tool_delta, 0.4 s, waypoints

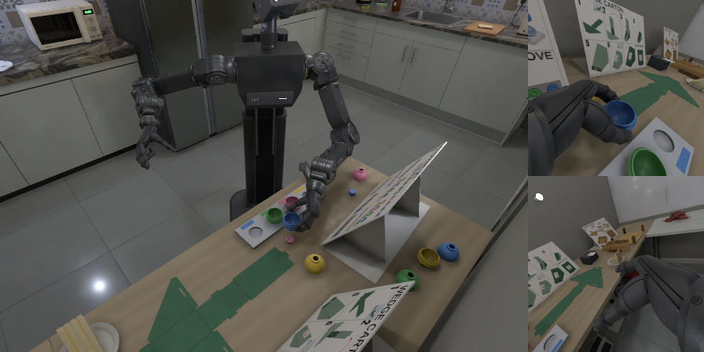R -319 564 756, 66 53 -53, -63 0 -78, 81, tips 13 -11 103, 20 89 104, 5 90 105, -8 34 56, -18 33 50. L 93 723 640, -75 60 -27, -35 -1 94, 53, tips 13 -6 105, 20 -72 105, 5 -73 105, -8 -36 47, -18 -35 43. Base. Camera 796, 0 65 76, 100 0 0

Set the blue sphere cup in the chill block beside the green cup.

R500500500t500500500r500500500l500499501 L527501554470498521485t501481498i499509500m500510499r500501500l500500500 B500500500
